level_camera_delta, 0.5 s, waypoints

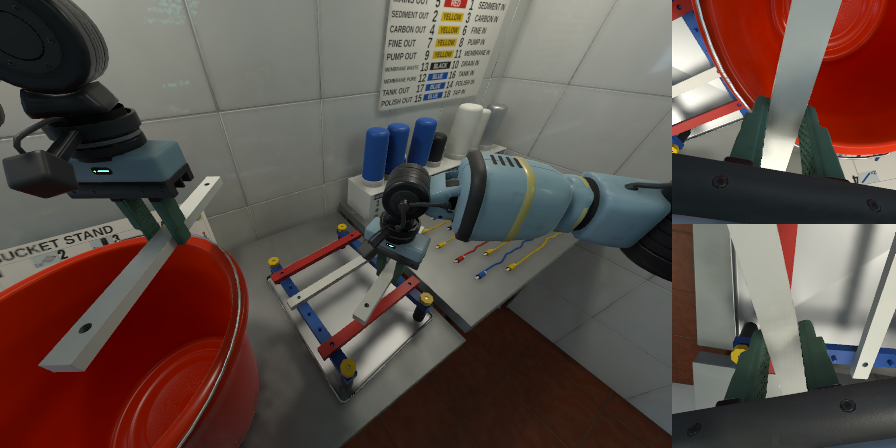R 114 396 304, 1 100 0, -82 1 58, 25. L -231 208 227, 0 100 0, -100 0 -1, 25. Base. Head 0 40. Camera 614, 0 64 77, 100 0 0

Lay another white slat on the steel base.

R432586500501533500490 L500500500500500500492 B500500500
